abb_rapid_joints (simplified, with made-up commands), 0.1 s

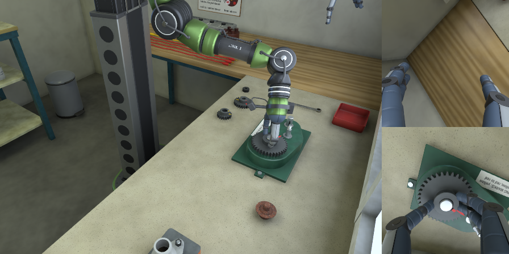R joints 0 12 69 -39 -75 -94, 548 -286 83, 0 3 -100, -21 98 3, 38, tips 0 -28 144, 12 27 146, -12 28 146. L joints 18 51 45 10 -110 15, 747 411 313, 39 12 -91, -76 -52 -39, 126, tips 0 75 145, 12 -74 147, -12 -74 147. Torso joints 816. Base. Camera 533 -1004 629, -26 76 -60, 94 33 0
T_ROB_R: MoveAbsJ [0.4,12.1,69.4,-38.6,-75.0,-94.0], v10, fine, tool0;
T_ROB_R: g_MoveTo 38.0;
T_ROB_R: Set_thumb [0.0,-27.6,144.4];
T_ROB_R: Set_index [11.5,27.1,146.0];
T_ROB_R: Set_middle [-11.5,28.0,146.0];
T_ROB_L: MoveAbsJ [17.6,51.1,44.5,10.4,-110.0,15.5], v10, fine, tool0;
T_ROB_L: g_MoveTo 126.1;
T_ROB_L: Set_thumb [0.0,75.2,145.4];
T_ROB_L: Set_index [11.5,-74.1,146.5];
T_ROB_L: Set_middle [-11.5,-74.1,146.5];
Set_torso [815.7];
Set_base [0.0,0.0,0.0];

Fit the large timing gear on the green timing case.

T_ROB_R: MoveAbsJ [0.3,12.1,69.3,-38.6,-75.0,-93.8], v30, fine, tool0;
T_ROB_R: g_MoveTo 23.9;
T_ROB_R: Set_thumb [0.0,-22.6,143.4];
T_ROB_R: Set_index [11.5,23.1,145.0];
T_ROB_R: Set_middle [-11.5,23.0,145.0];
T_ROB_L: MoveAbsJ [17.6,51.1,44.4,10.4,-110.0,15.4], v10, fine, tool0;
